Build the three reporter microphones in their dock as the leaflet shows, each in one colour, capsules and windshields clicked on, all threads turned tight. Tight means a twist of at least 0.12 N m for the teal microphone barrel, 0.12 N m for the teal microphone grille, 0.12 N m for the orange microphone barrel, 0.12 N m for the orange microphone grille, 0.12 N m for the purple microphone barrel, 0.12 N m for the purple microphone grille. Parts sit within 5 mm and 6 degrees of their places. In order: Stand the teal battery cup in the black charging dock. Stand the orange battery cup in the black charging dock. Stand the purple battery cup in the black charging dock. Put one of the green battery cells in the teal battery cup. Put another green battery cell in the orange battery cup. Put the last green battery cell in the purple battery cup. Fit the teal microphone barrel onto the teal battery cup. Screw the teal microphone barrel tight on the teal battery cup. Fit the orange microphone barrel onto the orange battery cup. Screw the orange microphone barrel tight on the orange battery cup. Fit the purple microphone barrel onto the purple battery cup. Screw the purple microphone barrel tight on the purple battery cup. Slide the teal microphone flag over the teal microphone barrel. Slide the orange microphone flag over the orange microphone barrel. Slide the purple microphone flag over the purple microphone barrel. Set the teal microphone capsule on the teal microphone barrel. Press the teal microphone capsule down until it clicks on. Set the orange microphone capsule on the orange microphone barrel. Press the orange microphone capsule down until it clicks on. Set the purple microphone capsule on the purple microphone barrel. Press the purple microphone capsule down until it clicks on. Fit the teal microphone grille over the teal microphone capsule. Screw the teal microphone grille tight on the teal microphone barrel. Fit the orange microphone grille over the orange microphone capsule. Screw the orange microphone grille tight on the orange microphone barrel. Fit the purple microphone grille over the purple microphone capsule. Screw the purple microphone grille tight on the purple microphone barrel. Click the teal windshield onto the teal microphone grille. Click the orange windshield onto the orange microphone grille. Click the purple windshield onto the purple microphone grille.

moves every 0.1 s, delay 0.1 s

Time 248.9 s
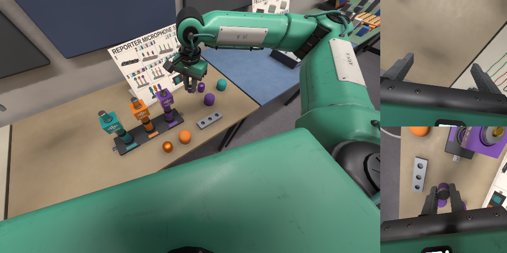C560 R494591347501600500414501551021e589546352 L362571292500600499443500418110e342551208

R460470489
R460480489
R463491490
R473498492e472495503
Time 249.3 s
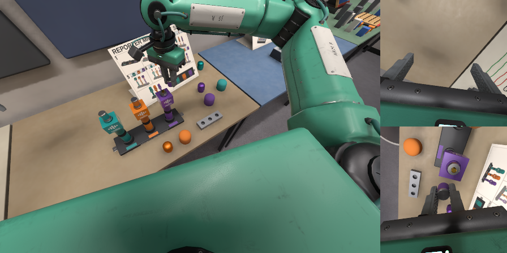C560 R477584342501600500414501551021e570540355 L362572292500600500443500418110e343551208

R484500495
R494500497
hold
hold
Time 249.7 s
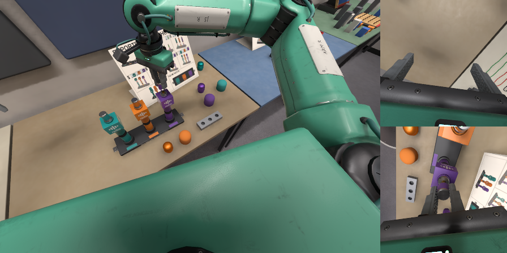C560 R474585341500600500414500551021e566540355 L362572292500600499443500418110e342551208

hold
hold
R501500499501500500500
R502500499
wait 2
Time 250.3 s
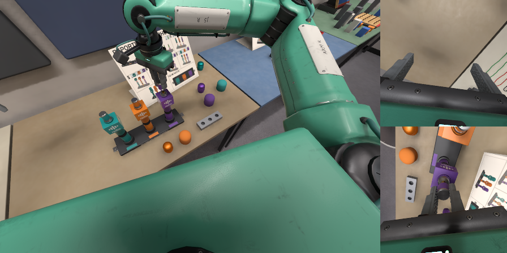C560 R474585341500600501414500551021e566540355 L362572292500600500443500418110e342551208

hold
R502504501
R503510502499500500500
R503513501
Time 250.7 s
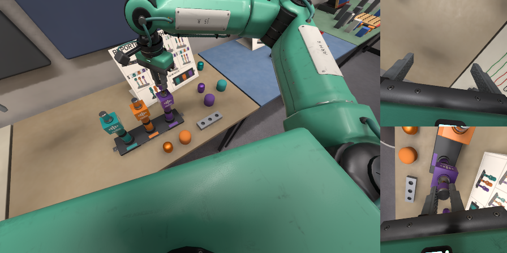C560 R475587342501600500414501551021e566541356 L362572292500600500443500418110e342551208

R502513500500500501500
R501510499
R502506499
R502503500
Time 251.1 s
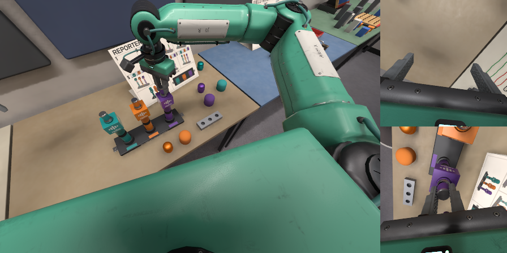C560 R475592342500600500414500551021e567544356 L362572292500600500443500418110e342551208

hold
hold
R501499499
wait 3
R502499500500500500516
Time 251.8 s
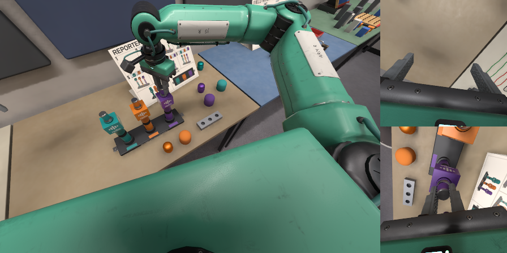C560 R475592342500600500414500551022e567544356 L362572292500600500443500418110e342551208

hold
hold
hold
R501496499
R501489499
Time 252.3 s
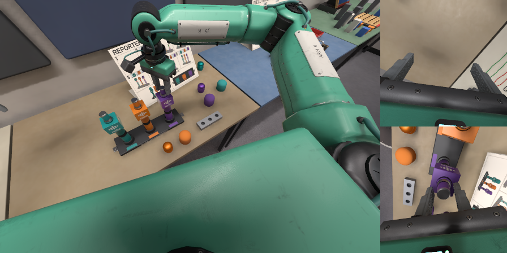C560 R475591342500600500414500551037e567544356 L362572292500600500443500418110e342551208

R501483499
R501483498
R501487498
R501493499
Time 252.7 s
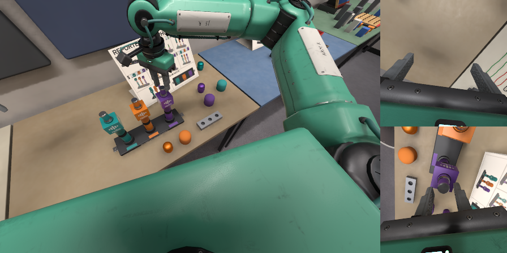C560 R475586342500600500414500551037e566541356 L362572292500600500443500418110e342551208

hold
R501499499500500500463
hold
hold
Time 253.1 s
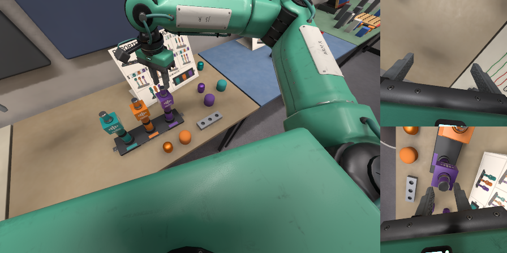C560 R475585342500600500414500551016e566540355 L362572292500600500443500418110e342551208

hold
R502500500
R502503500
R501507499
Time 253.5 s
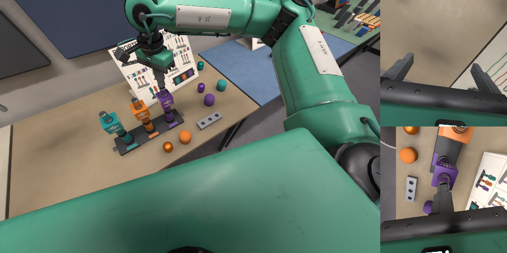C560 R475585342500600500414500551000e566541355 L362572292500600500443500418110e342551208

R501510499
R501511499
R502515499
R502519500
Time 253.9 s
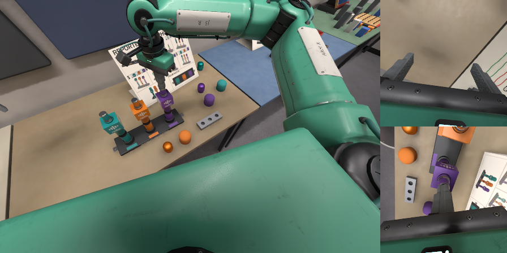C560 R475587342499600500414499551000e566542356 L362572292500600500443500418110e342551208

R502520500
hold
hold
R502511500
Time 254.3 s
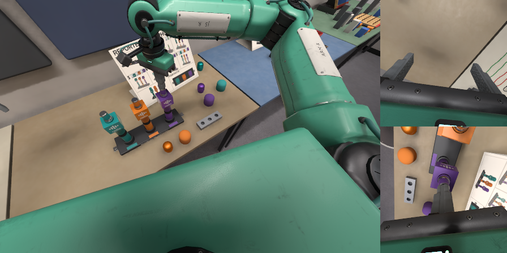C560 R474587343499600501414499551000e566542357 L362572292500600500443500418110e342551209

R502502500
R501495499
R502489498
R502485498
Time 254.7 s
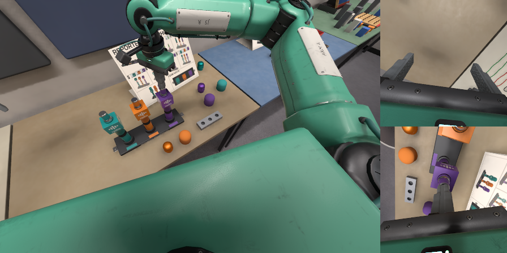C560 R475585342500600499414500551000e566541355 L362572292500600499443500418110e342551208

R502487498
R501493499
hold
hold
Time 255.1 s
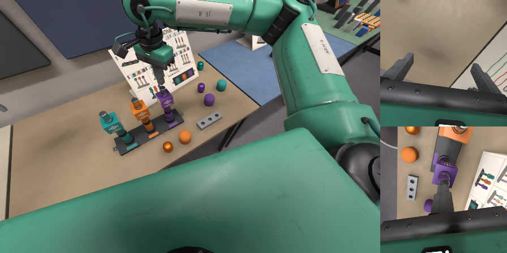C560 R475581342500600500414500551000e566539355 L362572292500600500443500418110e342551208

hold
B500500501
B501496510
R501499499 B502491526
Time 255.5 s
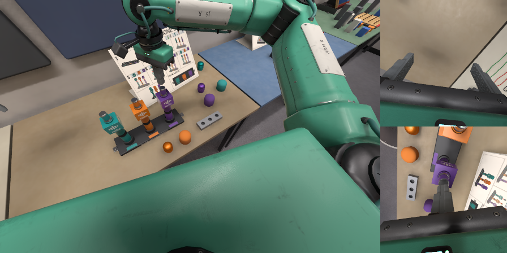C560 R475582342500600500414500551000e566539356 L362572292500600500443500418110e343551207

B503485543
B503481555
B504478560
B504479558
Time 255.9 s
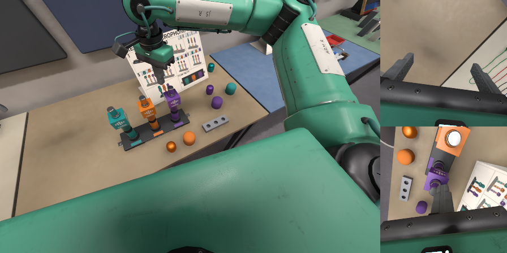C560 R475581342500600500414500551000e564539357 L362572291500600499443500418110e344551205

B504482550
B503488537
B501494519
hold
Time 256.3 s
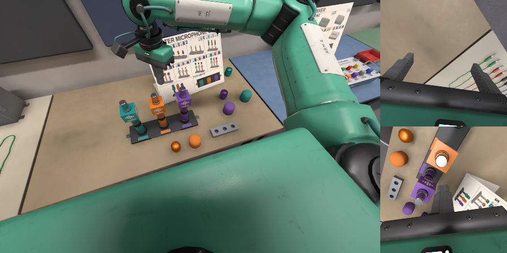C560 R475582342500600500414500551000e566539355 L362572291500600500443500418110e342551207

hold
hold
hold
R510497505500501500540
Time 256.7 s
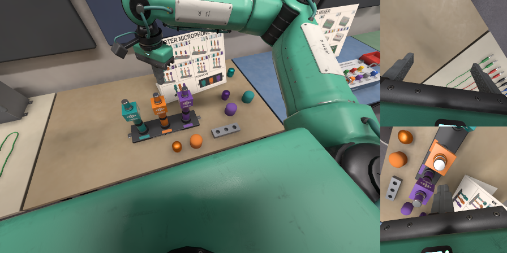C560 R475581342500600500414500551000e566539355 L362572292500600500443500418110e342551208

R519495510500501500540
R532495518500502500540
R541497525500503500540
R545501529500503501522
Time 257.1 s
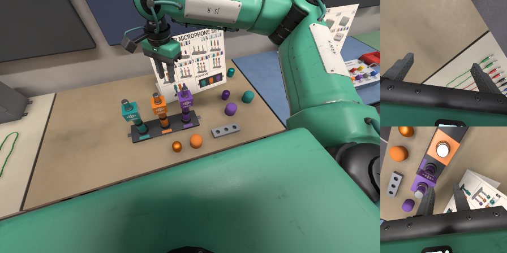C560 R485580348500600500415500553052e579540354 L362572292500600500443500418110e343551208

R544506530500503500500
R543510530500503500500
R542511530500503500500
R542512531500503500500e532506488
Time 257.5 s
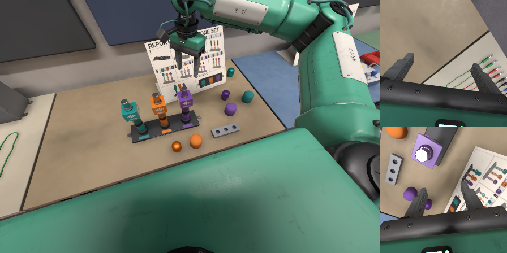C560 R503583362500600500418500557063e596545350 L362572291500600500443500418110e342551208

R541513532500503500500e529506488
R540512533501503500500
R539513534501503500500
R538513535500503500500
